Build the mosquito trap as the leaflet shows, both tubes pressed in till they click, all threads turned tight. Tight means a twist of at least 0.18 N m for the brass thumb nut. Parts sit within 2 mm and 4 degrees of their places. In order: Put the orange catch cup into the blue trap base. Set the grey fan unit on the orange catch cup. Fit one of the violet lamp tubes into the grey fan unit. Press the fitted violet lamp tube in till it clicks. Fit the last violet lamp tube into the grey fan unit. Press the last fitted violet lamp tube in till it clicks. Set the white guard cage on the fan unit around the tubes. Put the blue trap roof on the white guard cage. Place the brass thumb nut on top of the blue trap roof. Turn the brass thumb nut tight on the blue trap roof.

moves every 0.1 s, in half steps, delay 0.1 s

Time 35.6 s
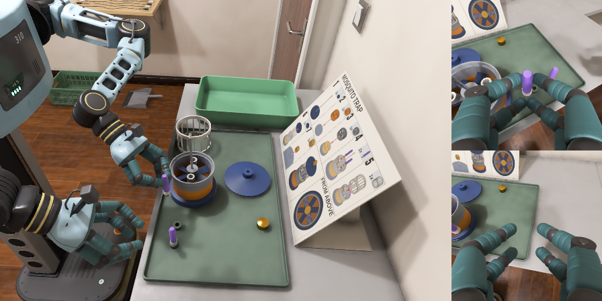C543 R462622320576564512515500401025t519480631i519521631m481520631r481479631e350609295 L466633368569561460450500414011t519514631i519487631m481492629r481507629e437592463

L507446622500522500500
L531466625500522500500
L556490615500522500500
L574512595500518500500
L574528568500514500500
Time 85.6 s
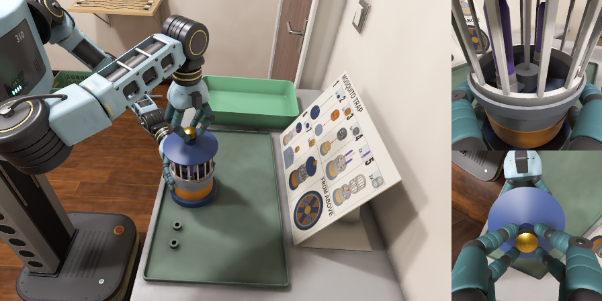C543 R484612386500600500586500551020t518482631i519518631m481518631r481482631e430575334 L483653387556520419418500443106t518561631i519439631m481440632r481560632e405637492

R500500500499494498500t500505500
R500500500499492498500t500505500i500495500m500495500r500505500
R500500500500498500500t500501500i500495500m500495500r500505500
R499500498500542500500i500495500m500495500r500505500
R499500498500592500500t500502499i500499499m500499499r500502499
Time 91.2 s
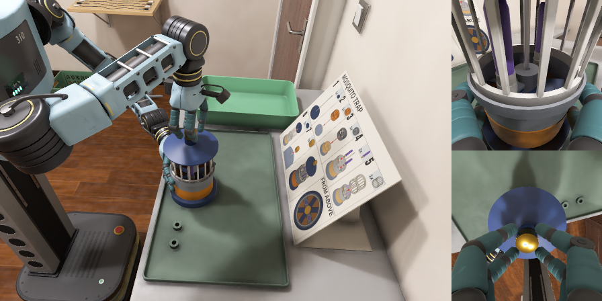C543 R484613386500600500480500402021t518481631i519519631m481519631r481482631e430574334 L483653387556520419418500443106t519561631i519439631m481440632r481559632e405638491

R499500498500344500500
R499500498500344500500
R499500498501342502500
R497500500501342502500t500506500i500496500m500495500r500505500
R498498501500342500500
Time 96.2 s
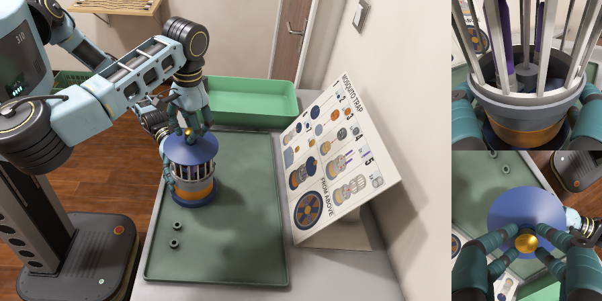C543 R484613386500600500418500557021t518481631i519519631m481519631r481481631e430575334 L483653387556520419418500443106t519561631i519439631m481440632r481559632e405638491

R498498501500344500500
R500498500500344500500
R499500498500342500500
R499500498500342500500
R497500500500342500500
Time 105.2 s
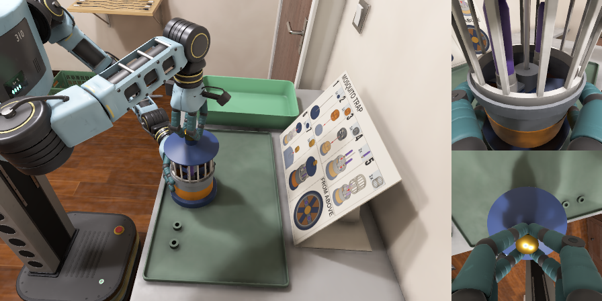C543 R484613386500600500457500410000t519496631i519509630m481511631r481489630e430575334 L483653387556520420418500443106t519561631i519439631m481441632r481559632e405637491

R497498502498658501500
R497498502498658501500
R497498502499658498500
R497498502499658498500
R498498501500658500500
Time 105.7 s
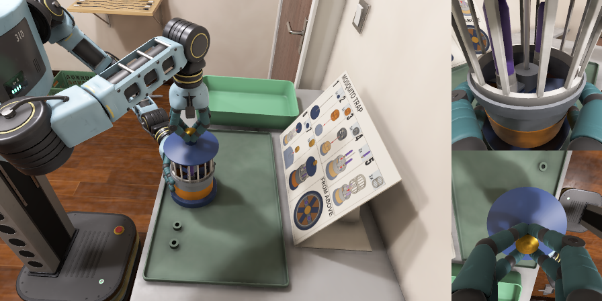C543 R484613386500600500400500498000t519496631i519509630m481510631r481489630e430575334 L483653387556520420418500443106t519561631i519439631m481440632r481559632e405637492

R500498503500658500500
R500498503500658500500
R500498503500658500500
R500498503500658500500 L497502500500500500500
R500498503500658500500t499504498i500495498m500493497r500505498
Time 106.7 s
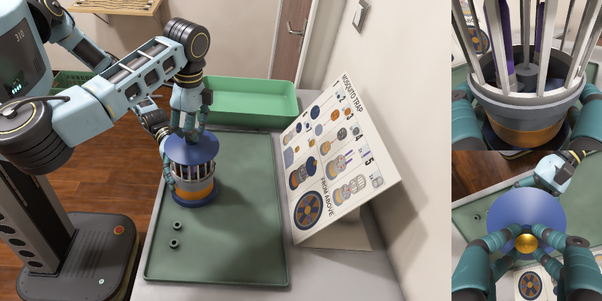C543 R484613386500600500538500592015t518484631i519515631m481516631r481484631e430575334 L483653387556520420418500443106t519561631i519439631m481440632r481559632e405637491

Rt500498500i500502500m500502500r500498500
Rt500501500
hold
R497500500500492500500
R498500501500450500500
R498500501500404500500
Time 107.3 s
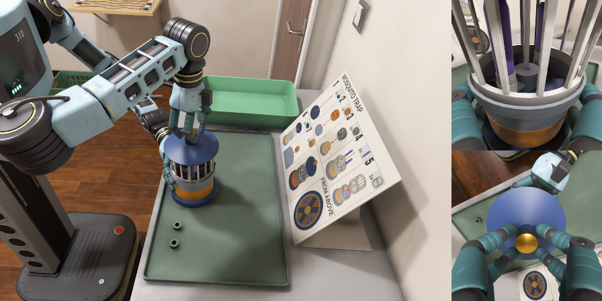C543 R484613386500600500541500591021t519481631i519519631m481519631r481481631e430575334 L483653387556520420418500443106t519561631i519439631m481440632r481559632e405637491

R498498501500368500500
R497498500502352499500
R497498500502344499500
R499498498502342499500
R499500498499342498500
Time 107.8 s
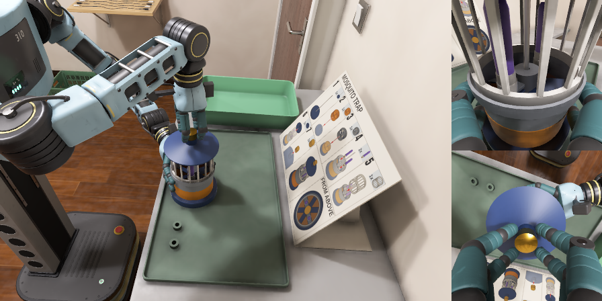C543 R484613386500600500460500592021t519481631i519519631m481519631r481481631e430575334 L483653387556520420418500443106t519561631i519439631m481440632r481559632e405637491

R497500500499342498500
R498500501499342498500
R498498501500342500500
R498498501500344500500
R497498500500344500500
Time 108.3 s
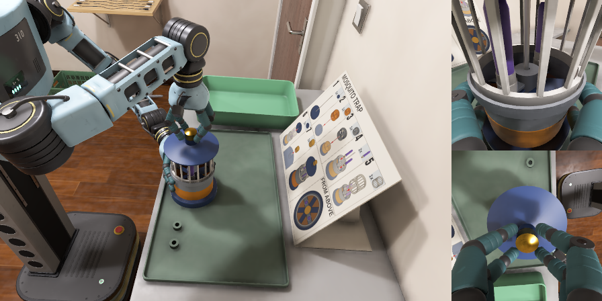C543 R484613386500600500400500506021t519481631i519519631m481519631r481481631e430575334 L483653387556520420418500443106t519561631i519439631m481440632r481559632e405637491

R497498500500342500500
R497498500500342500500
R497498500500342500500
R497500500500342500500
R497500500500342500500
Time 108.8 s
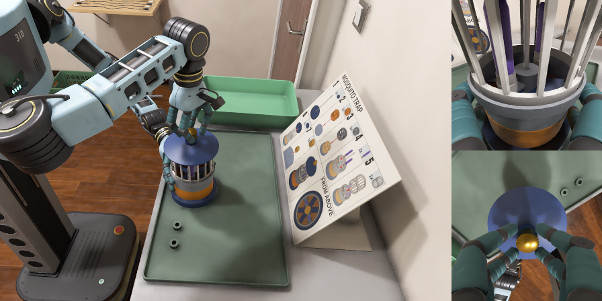C543 R484613386500600500449500414021t519481631i519519631m481519631r481481631e430575334 L483653387556520420418500443106t519561631i519439631m481440632r481559632e405637491

R500500500500342500500
R500498500500342500500
R498498501500344500500
R497498500500344500500
R497498500500342500500t500505500i500495500m500495500r500504500 Lt499486503m500534503r500467503
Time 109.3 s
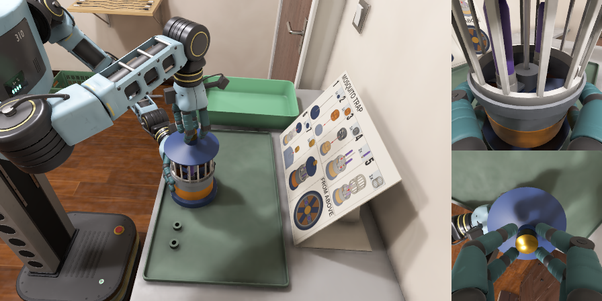C543 R484613386500600499554499416021t519481631i519519631m481519631r481481631e430575334 L483653387556520420418500443106t519561631i519439631m481440632r481559632e405637491

R497500500500342500500
R497500500500342500500t500505500i500495500m500495500r500504500
R497500500500342500500t500505500i500495500m500495500r500504500
R499498498500358500500t500505500i500495500m500495500r500504500
R500498500500440500500t500505500i500495500m500495500r500505500
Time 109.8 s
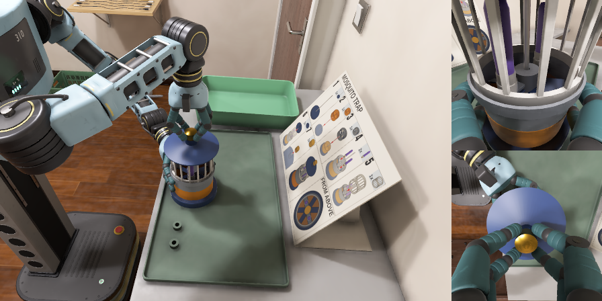C543 R484613386501600500600499510010t519487631i519514631m481513631r481485631e430575334 L483653387556520419418500443106t518561631i519439631m481440632r481559632e405637491

R500498500500534500500t500499500i500495500m500499500r500499500
R498500501500608500500i500495500m500501500r500499500
R497500500500642500500i500495500
R497500500500654500500t500505499i500498499m500495498r500505499
R497500500500658500500t500508497i500494496m500489496r500510496
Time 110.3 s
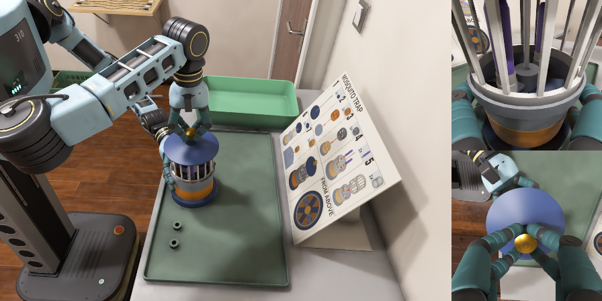C543 R484613386501600500600499496003t519488631i519507631m481512632r481486631e430575334 L483653387556520419418500443106t518561631i519439631m481440632r481559632e405637491

R497500500500658500500
R497498500502658499500r500509497
R497498500502658499500
R498498501502658499500
R498498501500658500500
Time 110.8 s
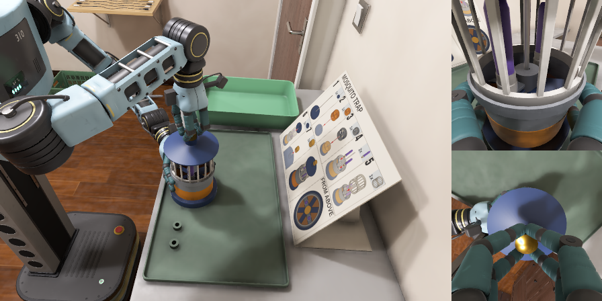C543 R484613386500600500542500409000t519492630i519506630m481511631r481489631e430575334 L483653387556520419418500443106t518561631i519439631m481440632r481559632e405637491

R498498501500658500500
R498498501500658500500
R497498502500658500500
R497498502500658500500
R497498502500658500500
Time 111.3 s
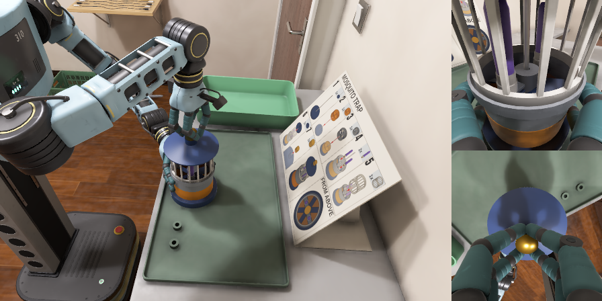C543 R484613386500600500438500422000t519493630i519506630m481511631r481489631e430575334 L483653387556520419418500443106t518561631i519439631m481440632r481559632e405637491

R498498501499658498500
R498498501499658498500
R500498503500658500500
R500498503502658499500
R500498503502658499500
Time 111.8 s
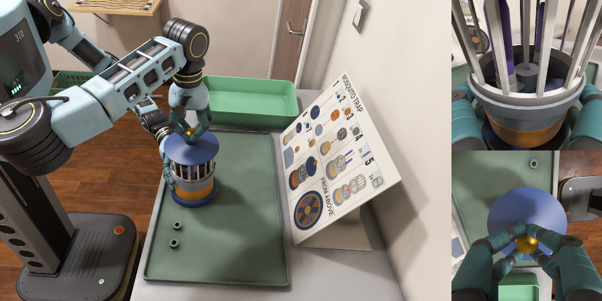C543 R484613386500600500402501520000t519493630i519506630m481511631r481489631e430575334 L483653387556520420418500443106t518561631i519439631m481440632r481559632e405637492

R500498503500658500500
R500498503500658500500
R500498503500658500500i500495498
R498498501500658500500t499500500i500499499m500495497r500503498e500494503
R500498500502650499500t500494501i500507501m500502499r500497500
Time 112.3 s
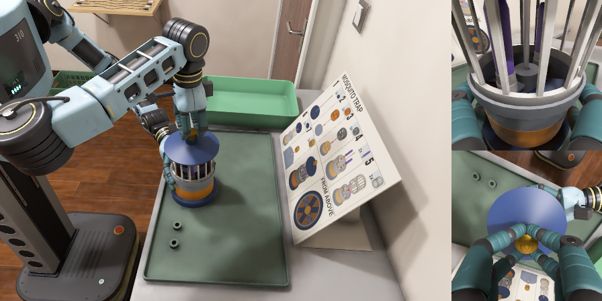C543 R484613386500600500473501596000t519493630i519506630m481510631r481489631e430576334 L483653387556520420418500443106t518561631i519439631m481440632r481559632e405637491

R500498500502608499500t500490501i500512502m500508500r500493500
R500498500500562500500t500490501i500513502m500508500r500493500
Rt500492500i500511501r500493500
Rt500497500i500505500r500497500
Ri500501500m500501500r500499500
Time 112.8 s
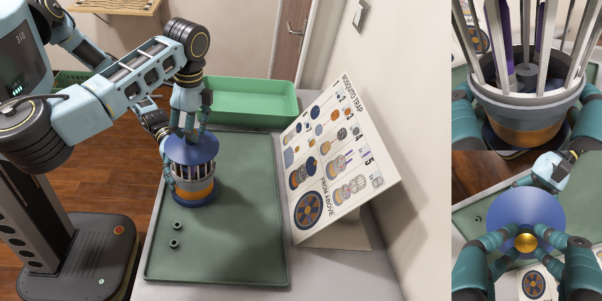C543 R484613386500600500541500591020t519482631i519518631m481518631r481482631e430575334 L483653387556520420418500443106t518561631i519439631m481440632r481559632e405638491

Rt500501500
R497500500500474500500
R497500500500430500500
R497500500500390500500
R497498500500364500500
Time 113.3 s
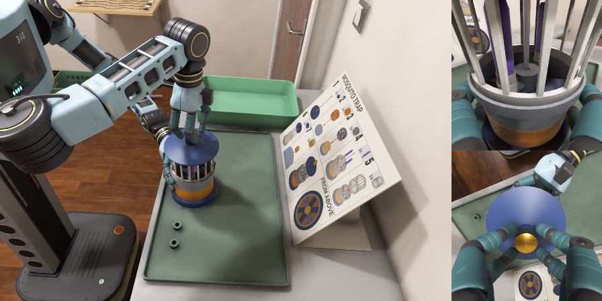C543 R484613386500600500530500595021t519481631i519519631m481519631r481481631e430575334 L483653387556520420418500443106t518561631i519439631m481440632r481559632e405638491

R497498500500354500500
R497498500500352500500
R497500500500352500500
R497500500500350500500
R497500500500350500500
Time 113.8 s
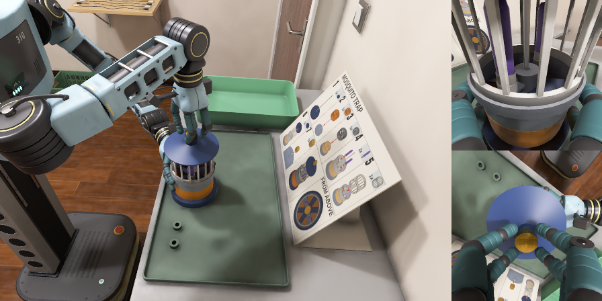C543 R484613386500600500438500578021t519481631i519519631m481519631r481481631e430575334 L483653387556520420418500443106t518561631i519439631m481440632r481559632e404638491

R497498500500350500500
R497498500500350500500
R497498500500350500500
R497500500500350500500
R497500500500352500500
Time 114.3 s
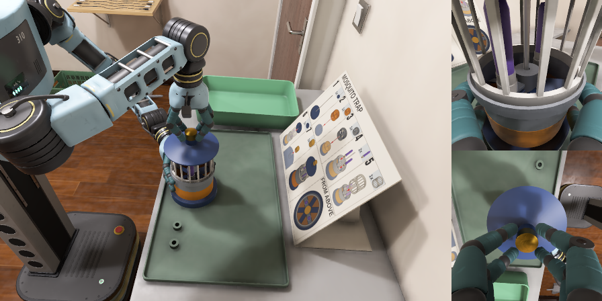C543 R484613386500600500401500485021t519481631i519519631m481519631r481481631e430575334 L483653387556520420418500443106t518561631i519439631m481440632r481559632e404638491

R497500500500352500500
R498498501500350500500
R498498501502350499500
R499498498502350499500
R499500498500350500500t500504500i500495500m500495500r500505500
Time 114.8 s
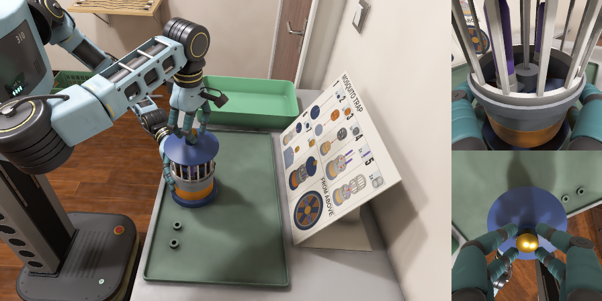C543 R484613386500600500463500407021t519481631i519519631m481519631r481481631e430575334 L483653387556520420418500443106t518561631i519439631m481440632r481559632e404638491

R497500500500350500500
R497500500500350500500t500504500i500495500m500495500
R497498500500352500500t500504500i500495500m500495500r500505500
R497498500500376500500t500504500i500495500m500495500r500504500
R498498501500420500500t500504500i500495500m500495500r500505500
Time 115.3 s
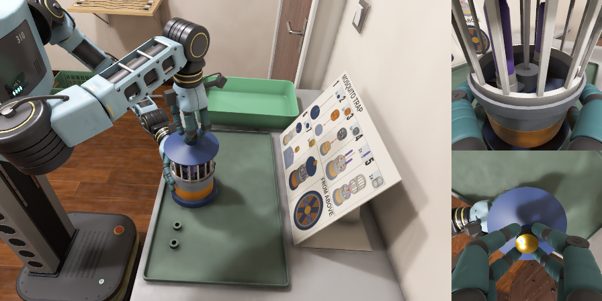C543 R484613386500600500562500421011t519486631i519514631m481513631r481486631e430575334 L483653387556520420418500443106t518561631i519439631m481440632r481559632e404638491

R498500501500486500500t500504500i500494500m500501500r500505500
R498500501500554500500t500504500i500500499m500502500r500499500 Lt501486503i499526504m499534503r499467503
R498500501500604500500t500505500r500499500
R498500501500630500500t500501500i500497499m500498500r500502500
R497498500500640500500t500503498i500491497m500492497r500508497
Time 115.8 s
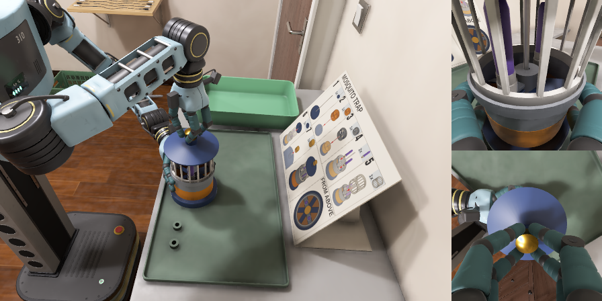C543 R484614386500600500567500426003t519491631i519511631m481513631r481488631e430575334 L483653387556520420418500443106t519561631i519439631m481440632r481559632e405638491

R497498500500642500500m500491497r500509497
R497498500500644500500t500503498i500492498m500491497r500508497
R497498500499644498500i500494498
R497498500499644498500i500496498m500494498r500505498
R497498500500644500500i500496498
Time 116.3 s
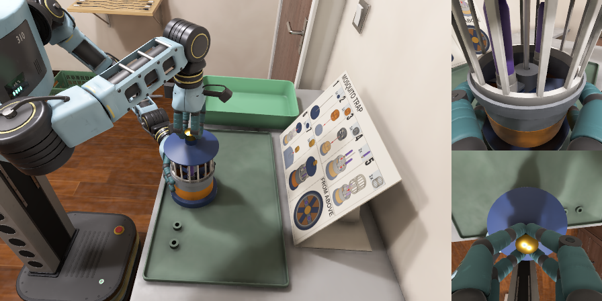C543 R484614386500600500475500403000t519492630i519506630m481511631r481491631e430575334 L483653387556520419418500443106t519561631i519439631m481440632r481559632e405638492

R498498501500644500500
R498498501500644500500i500496498m500493497r500505498
R498498501500620500500
R497496502500578500500
hold
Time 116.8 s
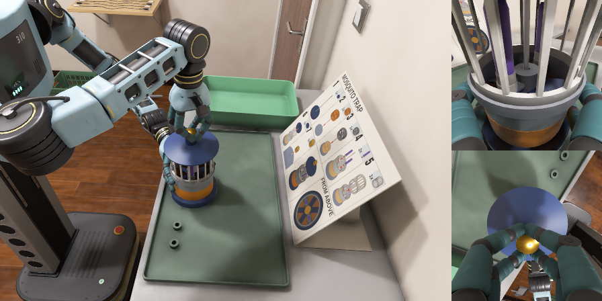C543 R484614386500600500406500466000t519492630i519504629m481511631r481494630e430575334 L483653387555520419418500443106t519561631i519439631m481440632r481559632e405637492

hold
R498496501
hold
R498496501499508498500
R498496501499534498500
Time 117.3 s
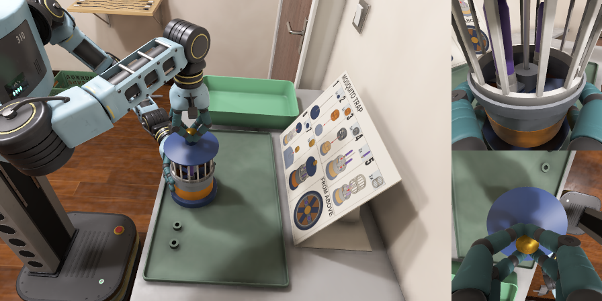C543 R484614386500600500402500481000t519493630i519503629m481511631r481493630e430575334 L483653387555520419417500444106t519561631i519439631m481440632r481559632e405637492

R498496501499560498500
R498496501502558499500
hold
hold
R497496502500506500500
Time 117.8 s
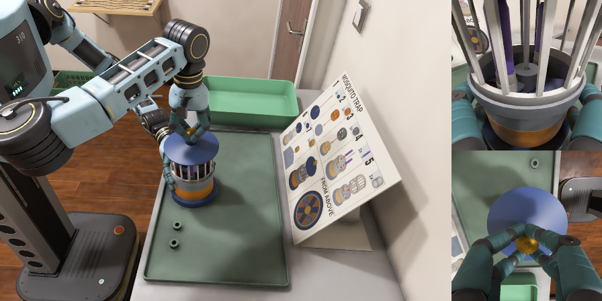C543 R484614386500600500400500509000t519493630i519503629m481511631r481493630e430575334 L483653387555520419417500444106t519561631i519439631m481440632r481559632e405637492

hold
hold
hold
R498496501499468498500t499500500i500500499m500495498r500502499
R498496501499434498500t499491501i500511501m500504499r500492500
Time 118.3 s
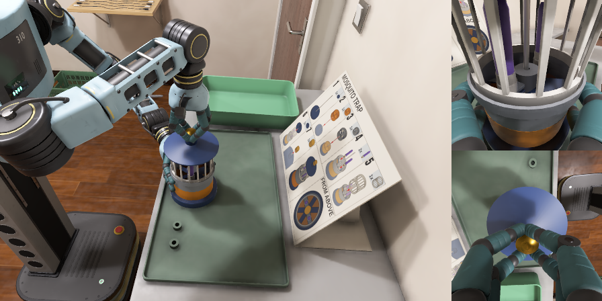C543 R484614386500600500401500511000t519493630i519503629m481511631r481493630e430575334 L483653387555520419417500444106t519561631i519439631m481440632r481559632e405637492

R498496501500408500500t499481501i500522502m500515500r500481501
R497496502500404500500t500479501i500523501m500519500r500479500
R497498502500428500500i500522500m500517500r500482500
R497500500i500511500m500509500r500491500
Ri500504500
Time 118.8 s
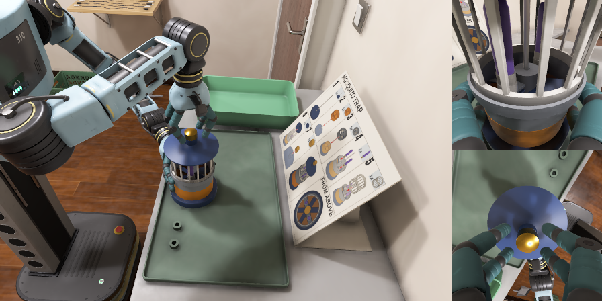C543 R484613386500600500410500457041t519471631i519529631m481529631r481472631e430575334 L483653387555520419418500443106t519561631i519439631m481440632r481559632e405637492

hold
R497500500500498500500i500499500
hold
hold
hold
R498484501 L497500500t500493502i500513503m500517503r500483503
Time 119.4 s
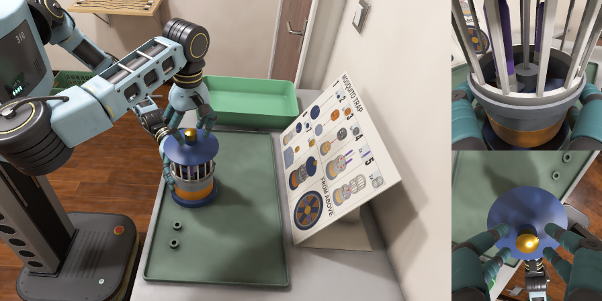C543 R484614386500600500412500453044t519470631i519530631m481530631r481470631e430575334 L483653387556520419418500443106t519561631i519439631m481440632r481559632e405638492

R497468500 L497498500t500499500i500499500m500499500r500499500
R489446498501500494500 Lt500502500i500498500m500498500r500502500
R475432493504500488500e485460471 Lt500504500i500496500m500496500r500504500
R454438486506500477500e470460436 Lt500511496i500491496m500490496r500511496
R432456479509502467500e455472407 Lt500513495i500489495m500489495r500512495
